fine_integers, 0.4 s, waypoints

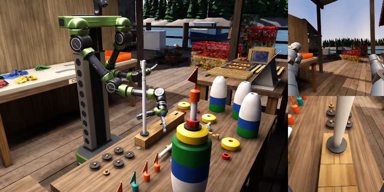R 694 -240 106, -8 -84 -54, -98 -2 17, 126, tips 0 -100 129, 12 102 129, -12 102 129. L 178 441 311, -39 84 38, 88 46 -12, 126, tips 0 75 145, 12 -74 147, -12 -74 147. Base. Camera 1400 -1198 726, -58 74 -34, 79 61 -1
69359,-23972,10636,16675,-14857,7271,12610,0,-9974,12911,1151,10229,12854,-1151,10231,12877,17794,44111,31124,-7255,-9883,-8796,12610,0,7515,14545,1151,-7407,14654,-1151,-7407,14654,0,0,0

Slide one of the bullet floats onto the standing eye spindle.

69271,-24035,10692,16676,-14855,7267,12610,0,-10272,12628,1151,10242,12840,-1152,10243,12863,17657,44015,31188,-7251,-9866,-8795,12610,0,7519,14543,1152,-7410,14652,-1151,-7410,14652,3212,1065,0
